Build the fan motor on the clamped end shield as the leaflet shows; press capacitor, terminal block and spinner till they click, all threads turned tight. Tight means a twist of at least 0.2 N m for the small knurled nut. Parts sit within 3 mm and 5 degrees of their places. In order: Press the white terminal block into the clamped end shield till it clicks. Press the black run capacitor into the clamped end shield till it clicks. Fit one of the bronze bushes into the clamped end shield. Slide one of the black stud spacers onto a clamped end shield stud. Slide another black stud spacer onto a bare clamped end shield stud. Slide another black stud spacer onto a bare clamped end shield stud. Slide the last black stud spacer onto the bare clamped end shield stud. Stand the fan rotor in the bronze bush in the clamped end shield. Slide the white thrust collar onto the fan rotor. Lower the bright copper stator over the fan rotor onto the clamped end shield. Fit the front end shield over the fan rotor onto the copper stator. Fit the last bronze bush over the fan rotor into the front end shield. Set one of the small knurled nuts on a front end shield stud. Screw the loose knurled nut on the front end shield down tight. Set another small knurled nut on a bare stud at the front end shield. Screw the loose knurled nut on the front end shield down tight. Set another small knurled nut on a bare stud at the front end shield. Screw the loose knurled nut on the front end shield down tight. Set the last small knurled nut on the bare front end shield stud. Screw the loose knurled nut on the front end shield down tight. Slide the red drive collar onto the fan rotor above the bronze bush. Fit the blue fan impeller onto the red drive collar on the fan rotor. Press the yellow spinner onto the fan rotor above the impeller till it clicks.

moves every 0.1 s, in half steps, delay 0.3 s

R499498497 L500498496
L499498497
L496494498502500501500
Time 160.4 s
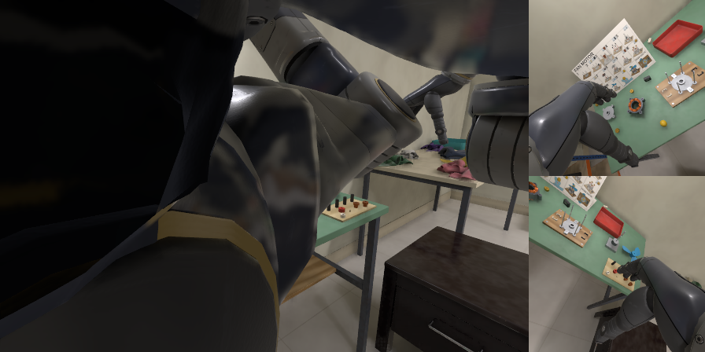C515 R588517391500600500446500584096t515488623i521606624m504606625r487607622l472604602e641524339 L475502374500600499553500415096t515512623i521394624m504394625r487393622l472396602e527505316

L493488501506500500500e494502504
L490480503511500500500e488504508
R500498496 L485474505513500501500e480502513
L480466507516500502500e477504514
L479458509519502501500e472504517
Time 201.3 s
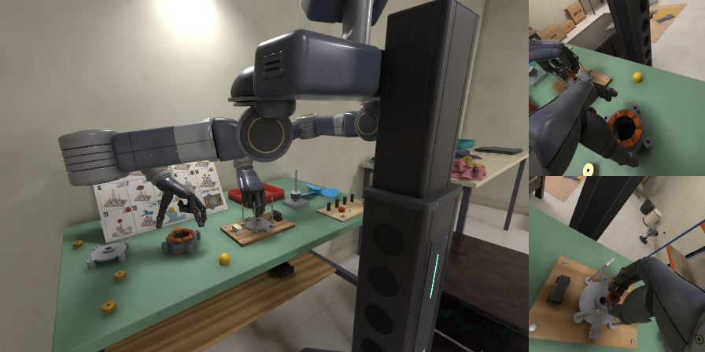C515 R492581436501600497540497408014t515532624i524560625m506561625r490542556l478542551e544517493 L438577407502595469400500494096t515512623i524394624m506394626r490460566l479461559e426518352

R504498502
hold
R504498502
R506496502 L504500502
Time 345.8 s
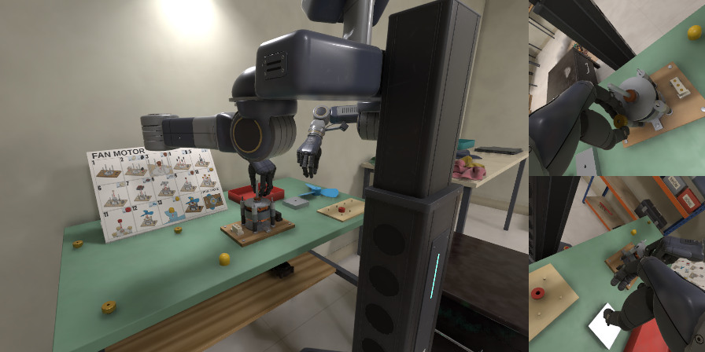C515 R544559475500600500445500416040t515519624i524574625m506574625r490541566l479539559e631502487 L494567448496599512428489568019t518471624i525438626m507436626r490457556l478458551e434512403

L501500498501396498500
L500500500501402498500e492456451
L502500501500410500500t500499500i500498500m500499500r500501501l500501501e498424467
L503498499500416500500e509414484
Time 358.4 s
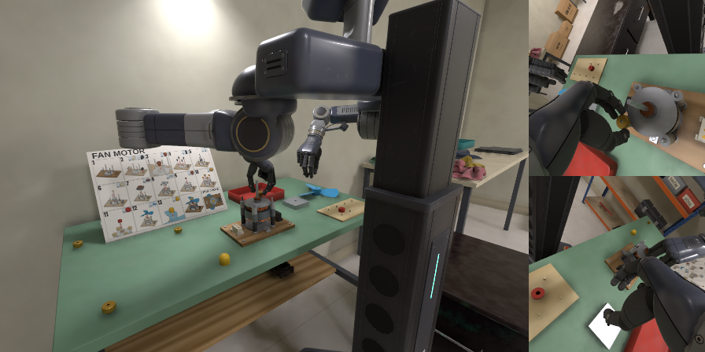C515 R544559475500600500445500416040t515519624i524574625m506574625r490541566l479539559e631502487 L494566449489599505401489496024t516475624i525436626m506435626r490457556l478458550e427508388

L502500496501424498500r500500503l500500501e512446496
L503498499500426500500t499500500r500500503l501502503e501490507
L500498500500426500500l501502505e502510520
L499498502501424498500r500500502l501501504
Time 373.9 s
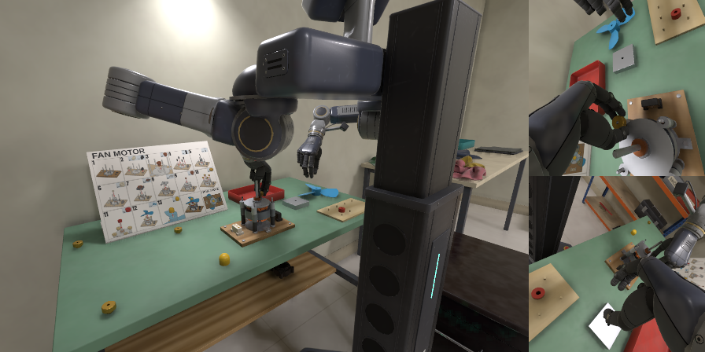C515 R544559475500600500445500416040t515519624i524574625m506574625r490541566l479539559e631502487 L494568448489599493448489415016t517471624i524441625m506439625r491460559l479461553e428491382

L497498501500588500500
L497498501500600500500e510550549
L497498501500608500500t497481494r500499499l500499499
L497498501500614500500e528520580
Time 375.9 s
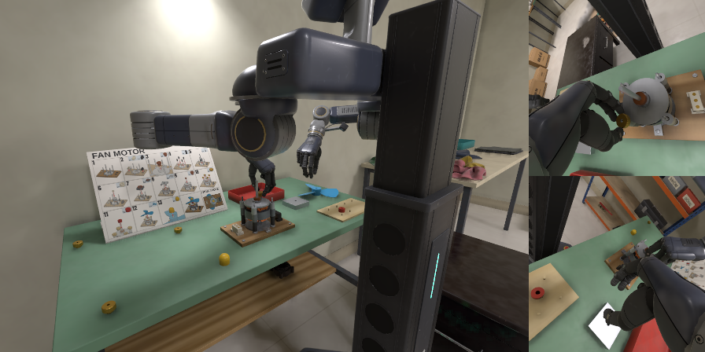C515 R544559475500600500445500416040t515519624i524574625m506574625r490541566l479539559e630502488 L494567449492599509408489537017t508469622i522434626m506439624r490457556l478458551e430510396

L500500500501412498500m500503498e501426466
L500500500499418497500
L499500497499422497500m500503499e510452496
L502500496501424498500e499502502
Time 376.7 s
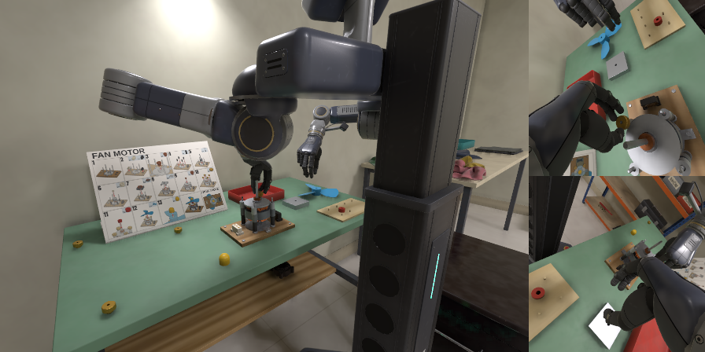C515 R544559475500600500445500416040t515519624i524574625m506574625r490541566l479539559e631502487 L494567449489599494446489417018t509470622i522433626m506441622r490457556l478458551e428492381

L499500497500398500500t502499500e531500588
L499500497500392500500t501499500
L497500497500390500500m500504499e552506596
L500504496500390500500e555512589
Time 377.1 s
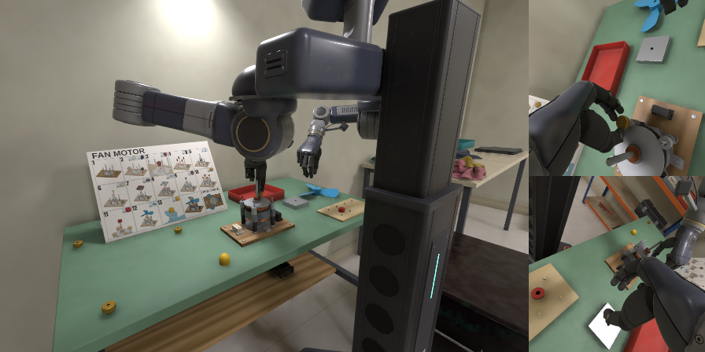C515 R544559475500600500445500416040t515519624i524574625m506574625r490541566l479539559e631502487 L494567449495599489505489401018t510470622i522433626m506441623r490457556l478458551e430495391

L500512494499390502500e559492578
L500514494499414502500e549480554
L502510496499456502500t502497500e526486526
L503504499m499504499e509498510
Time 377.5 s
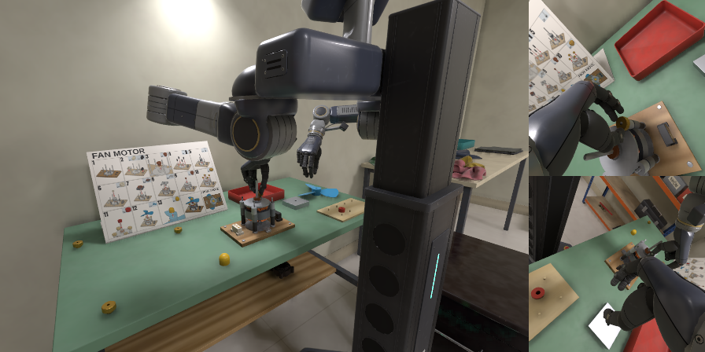C515 R544559475500600500445500416040t515519624i524574625m506574625r490541566l479539559e631502487 L493567449505599489575489435018t509471622i522433626m506441623r490457556l478458551e440496410

Lt503495500
hold
Lt505497500i501501499m500500501r500501502l500501502
L503502499501500498500t506501501i501508499m501497502r500503510l501503509
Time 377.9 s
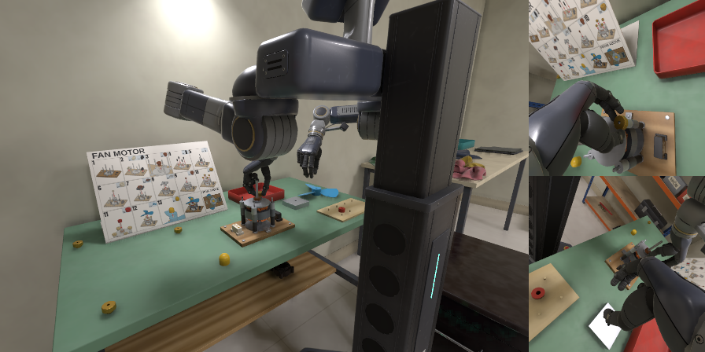C515 R544559475500600500445500416040t515519624i524574625m506574625r490541566l479539559e631502487 L493568449508599491594490468020t509472623i522433626m506441623r490457556l478458551e446493417

L502502501501502498500t505502501m501496502
L500500500502504501500
L501500498502504501500t501497500i500500499m500501500
L502498496500506500500t501489498i500502499m500504499r500500499l500500499
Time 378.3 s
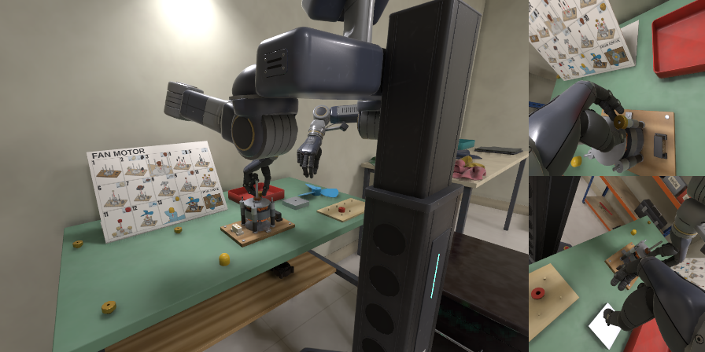C515 R544559475500600500445500416040t515519624i524574625m506574625r490541566l479539559e631502487 L493568448508599491594489468020t511472624i523435626m506439624r490459559l478460554e446493417

L502498496500506500500t501487497i499504499m500506498r500500497l501500497
L501498498500532500500t500490498m500505498
L500500500500572500500t500489497i499506498m499506498r500500497l501499497e469486459
L501500498500598500500t500487496i499507497m499507497r500500497e456480437
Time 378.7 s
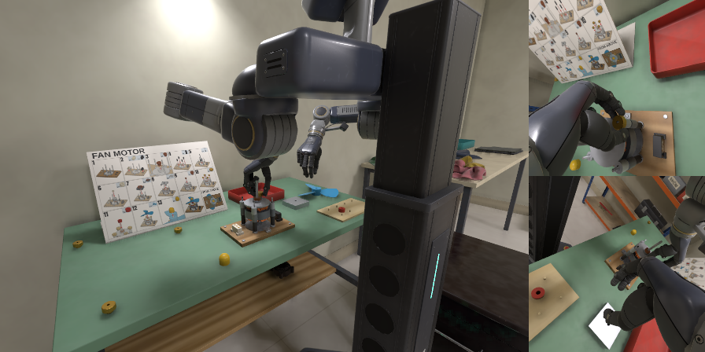C515 R544559475500600500445500416040t515519624i524574625m506574625r490541566l479539559e631502487 L494568449508599491593489464019t515472624i524439625m506438625r490460566l479461559e446493417

L502498496500606500500t500485496l500500498e451482420
L502498496501608498500t500483495i499507498r500500497l500500498e448488404
L502498496501606498500t500482494i499508498m500507497l500500498
L502498496503596499500t500481494m500508497r500499497l500499498e466494413
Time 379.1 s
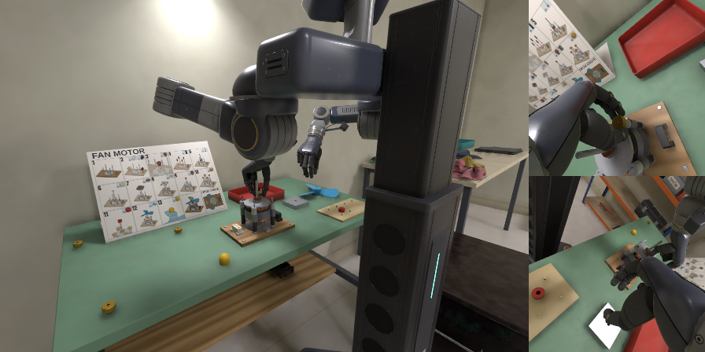C515 R544559475500600500445500416040t515519624i524574625m506574625r490541566l479539559e631502487 L494569449503599488567489426017t515472624i523440625m506439625r490460562l479460556e440491410

L501498498503582499500l500499498
L501498498500574500500e480514449
L500498500500572500500t499482494r499499499l500499499e480534459
L498498499501572498500
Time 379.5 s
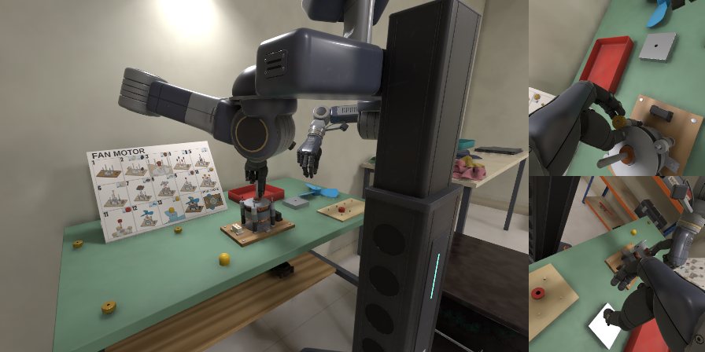C515 R544559475500600500445500416040t515519624i524574625m506574625r490541566l479539559e631502487 L494569449494599489495489401017t515471624i524440625m506438625r490460559l479460553e431489391

L498498499501572498500
L500498500500578500500r500499499l500499499e484578491
L500498500500584500500e491616507
L498498499499590497500
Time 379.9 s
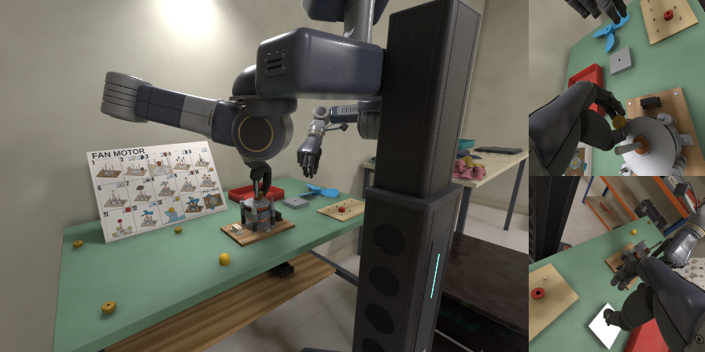C515 R544559475500600500445500416040t515519624i524574625m506574625r490541566l479539559e631502487 L494568448489599494443489418017t515471624i524440625m506439625r490459557l478459551e427493382

L498498499498600499500
L500498500500606500500
L500498500500606500500e526514575
L498498499499606502500t497482494r500499500
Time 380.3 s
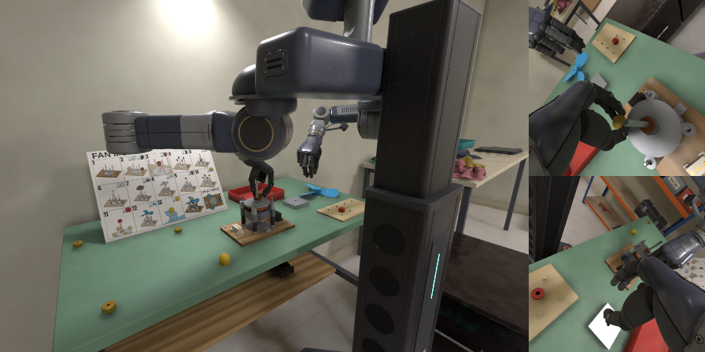C515 R544558475500600500445500416040t515519624i524574625m506574625r490541566l479539559e631502487 L494569448488599502406489468017t515471624i524439625m506438625r490458556l478458551e426512383

L499498497497608501500e537482584
L498500495497592501500t497482495i499514496m500508497
L495500491497550503500m500505498
L489500489498516504500t502487496m500502500
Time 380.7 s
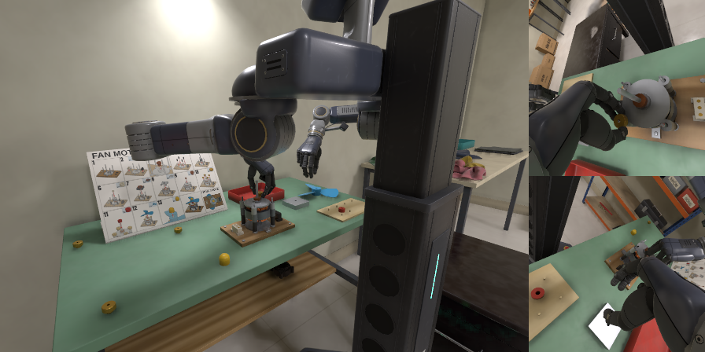C515 R544559475500600500445500416040t515519624i524574625m506574625r490541566l479539559e631502487 L494568449493599511411489544016t515469624i523436626m506440625r490458556l478458551e431516397

Lt504488496i500514496e501490503
L489502491
Lt505487496
L487502490497500503500t503492498i499508498
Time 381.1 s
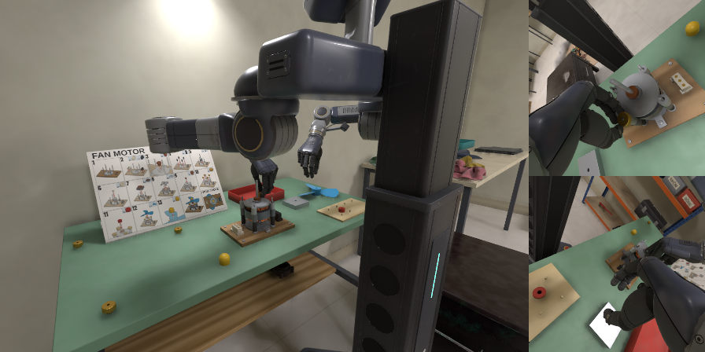C515 R545559475500600500445500417040t515519624i524574625m506574625r490541566l479539559e631502487 L496568449499599513437489577007t509464623i522438626m506446623r490457556l478458551e435514406

L487502490497498503500t500499500i499501500
L489500491497480503500t499501500i500499500m500498500
L491494494498438504500t500502500i500497500m500497500e479500461
L495492496498404504500t501503500i500496500m500496500e466494434
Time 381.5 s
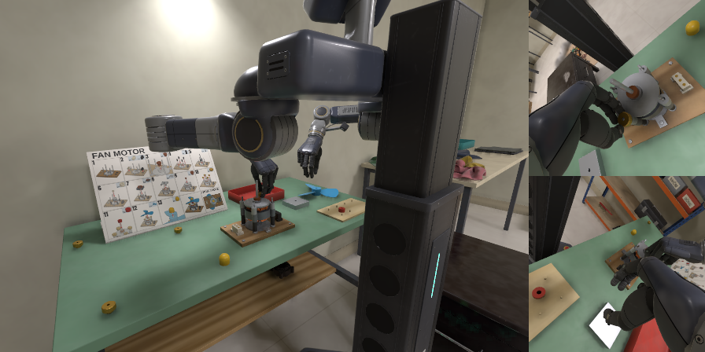C515 R545559475500600500445500416040t515519624i524574625m506574625r490541566l479539559e631502488 L496568449499599513437490577007t510465623i523438626m506447623r490457556l478458551e435513406

L496494498497390501500t502506500i500495499m500492500r500501501l500501501e465488426
L498496499498388499500t505508501i501497499m500491500r500502504l501503503
L499498502501388498500t505506501m500491501l500501504e478476431
L501498503501392498500t504502501i501501500m500495501r500501507l501502504
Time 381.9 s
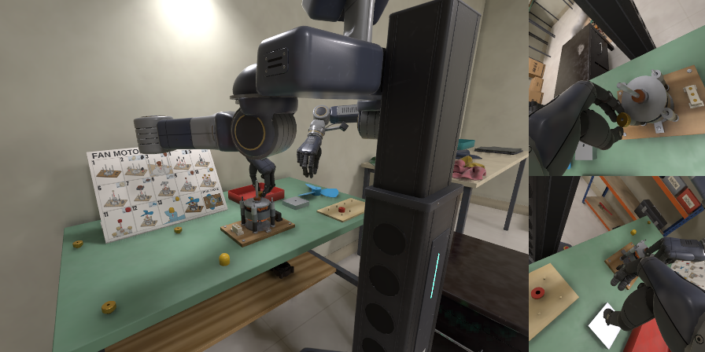C515 R544559475500600500445500416040t515519624i524574625m506574625r490541566l479539559e630501488 L494567449493599511412488545015t508468623i522434627m506441624r490457556l478458551e431513398

L500498500499404497500m500499501l501501505e493436458
L499498497501414498500r500500504
L499500497501420498500t501500500r500500502l500500503e509428489
L500500496501424498500
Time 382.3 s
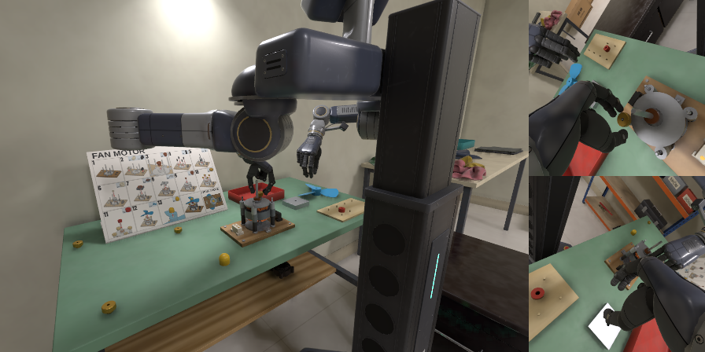C515 R544559475500600500445500416040t515519624i524574625m506574625r490541566l479539559e631502487 L493567450487599501407488466028t513475624i523431626m506431625r490459561l478460555e426507384

L500498496501426498500r500500501e504494510
L499502497501422498500e492564520
L496508498500412500500e495604543
Re497500501 L496510498502418501500e505602552
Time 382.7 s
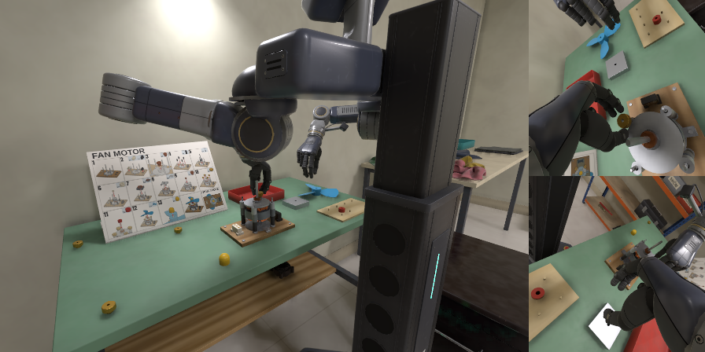C515 R544559475500600500445500416040t515519624i524574625m506574625r490541566l479539559e631502487 L493567449489599494444489418027t515474624i523432626m506432625r490460565l479461559e428492381

L498504499502454501500e510562534
L501500498
hold
hold
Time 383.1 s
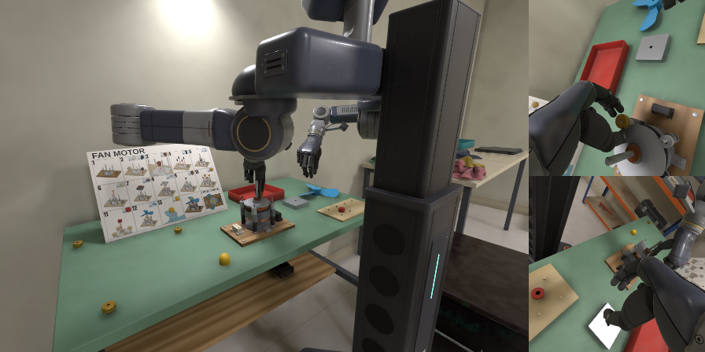C515 R544559475500600500445500416040t515519624i524574625m506574625r490541566l479539559e631502487 L493569449495599490500490401027t515474624i524432626m506432625r490459566l479461559e427509388

hold
L499500497500502500500t500498500i500504500m500502500
L500500496500504500500t500490500i500511500m500511500
L502500496500506500500t501495499i500503499m500502499
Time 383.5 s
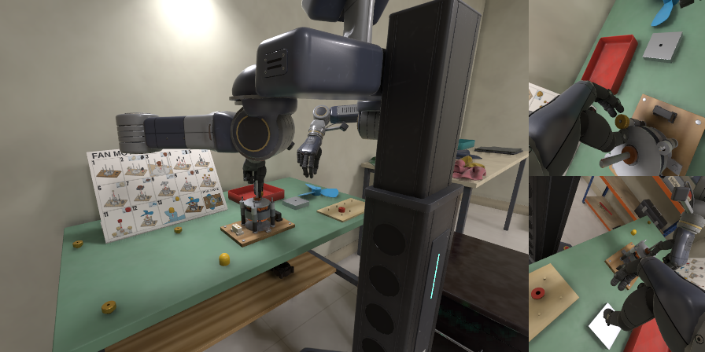C515 R544559475500600500445500416040t515519624i524574625m506574625r490541566l479539559e631501487 L493569449495599489506490401028t515475624i524432626m506432625r490459566l479461559e428511390

L501500498500506500500t502482495i499507497m500506497r500500498l500500498
L501500498500504500500t504468485i497514493m500510493r500500497l501500497
L500498500500508500500t505460479i497520491m499516491
L502498501500530500500t506462480m499511494r500500497l501499497
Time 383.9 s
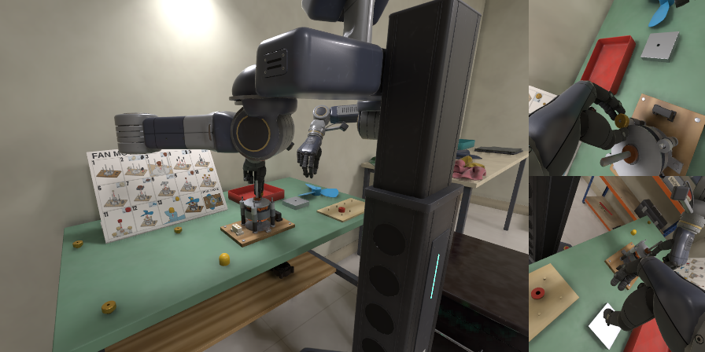C515 R544559475500600500445500416040t515519624i524574625m506574625r490541566l479539559e631501487 L493569449495599489503489401020t515472624i524437626m506438625r490459566l479461559e427511389

L506498502500552500500t506461480i497524491m499513495r500500497e493492469
Re502508501 L506498502500560500500l500500498
L506498500500562500500t509461480i496523491m500514494r500500497l500500498
L507496499500564500500t512462480m500511495l500500498
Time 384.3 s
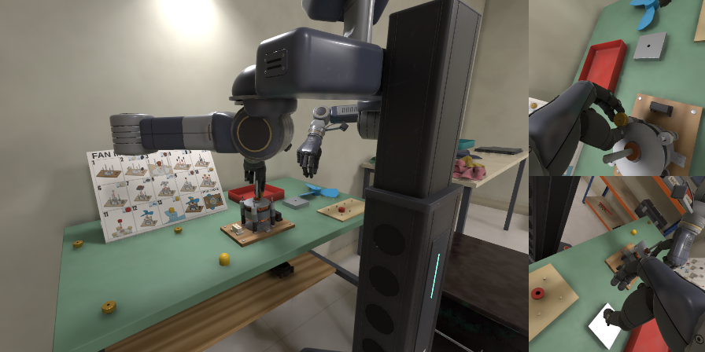C515 R544559475500600500445500416040t515519624i524574625m506574625r490541566l479539559e631501487 L493569448493599490487489402013t513467623i524437625m505442621r490459562l479460555e427512386

L508496497501564498500
L509498495501562498500i493522490r500499498l500499498
L509498493500562500500t514463480
L509498493500564500500e503516514
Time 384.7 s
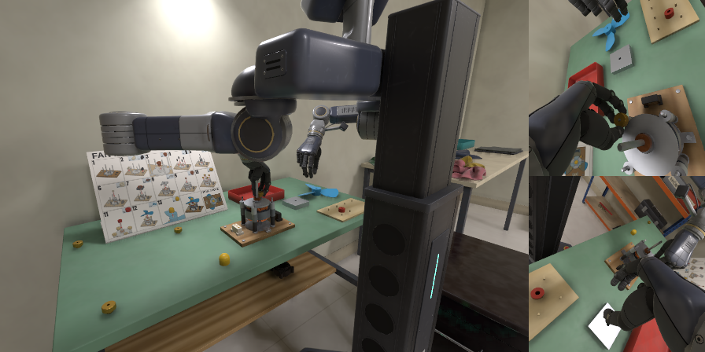C515 R544559475500600500445500416040t515519624i524574625m506574625r490541566l479539559e631502487 L493569449489599494443488418009t509466623i527439625m504445622r490460559l479460553e425511380

L511498489500564500500t516464480i490522489m501510494r499499499l500499499e506518522
L510496487500564500500e505518524
L508496486498564499500e509518532
L506498485497564501500t515463479m501509495r500499499e509510536
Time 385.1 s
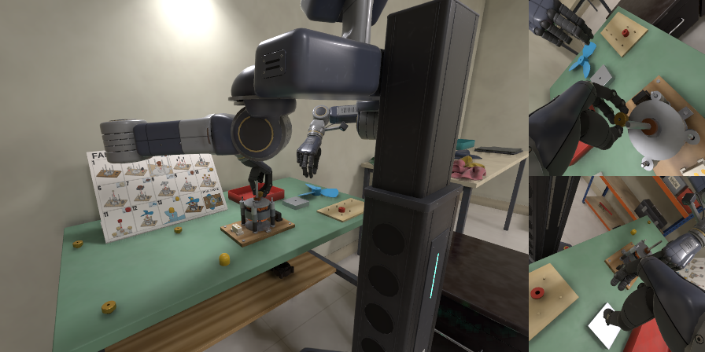C515 R544559475500600500445500416040t515519624i524574625m506574625r490541566l479539559e631502487 L493569449488599500413489453006t509464622i530440624m504446621r490459557l478459551e425514380

L507498483497564501500
L506498481497564501500i498528488m501506496
L503498477497560501500
L503498477497538501500t504462479i499525491m500507495
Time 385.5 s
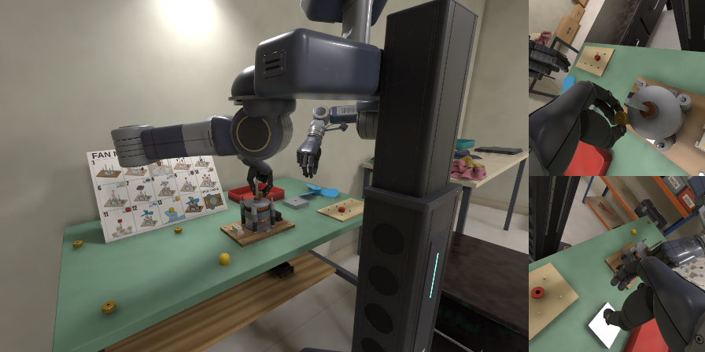C515 R544559476500600500445500416040t515519624i524574625m506574625r490541566l479539559e631502487 L493569449489599506401489497009t516466623i522435625m505448621r490458556l478458551e427518386

L501498477
L501498477497504501500
L499498476
L498498478497500501500t505471487i495517494m499506496e499494497
